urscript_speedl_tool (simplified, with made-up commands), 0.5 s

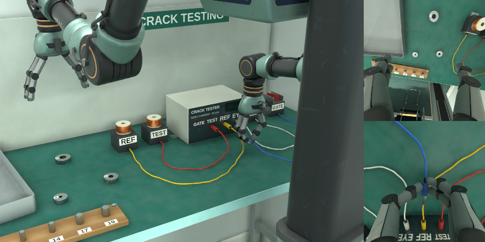R 212 563 1215, 0 100 0, -86 0 -50, 7, tips 0 -12 143, 12 12 144, -12 13 145. L -319 336 1035, 0 100 0, 79 0 61, 126, tips 0 75 145, 12 -74 147, -12 -74 147. Base. Camera 616, 0 38 92, 100 0 0

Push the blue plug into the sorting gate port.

right: speedl(in_tool([-0.110, 0.154, -0.031, 0.00, 0.03, -0.15]), a=5)
right: rq_move(255)
right: set_thumb([0.000, 0.002, -0.001])
right: set_index([0.000, -0.004, 0.000])
right: set_middle([0.000, -0.004, -0.001])
left: speedl(in_tool([0.001, -0.001, 0.001, 0.00, 0.00, 0.00]), a=5)
left: rq_move(0)
left: set_thumb([0.000, 0.000, 0.000])
left: set_index([0.000, 0.000, 0.000])
left: set_middle([0.000, 0.000, 0.000])
set_base([0.000, 0.000, 0.000])
